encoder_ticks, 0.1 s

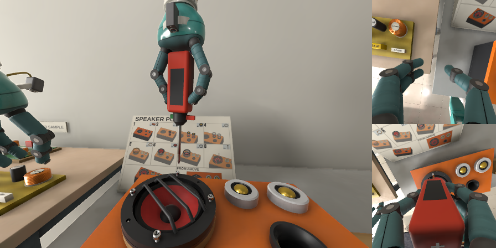R joints 112 29 -68 77 -77 99 -3, 450 45 309, 0 1 -100, -22 -98 -1, 35, tips 0 -26 145, 12 27 147, -12 27 147. L joints 67 95 -52 133 -97 79 -27, 389 326 199, 29 6 -95, 8 -100 -4, 40, tips 0 29 146, 12 -28 147, -12 -28 147. Torso joints 478. Base. Camera 201 9 292, 98 9 -15, 10 -100 0
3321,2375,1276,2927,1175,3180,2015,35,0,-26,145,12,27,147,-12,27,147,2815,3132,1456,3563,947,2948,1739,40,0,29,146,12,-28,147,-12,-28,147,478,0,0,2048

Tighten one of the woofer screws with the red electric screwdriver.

3313,2361,1270,2919,1167,3172,1997,20,0,7,130,12,0,137,-12,-1,137,2815,3132,1456,3563,947,2947,1739,40,0,28,146,12,-28,147,-12,-28,147,479,0,0,2048
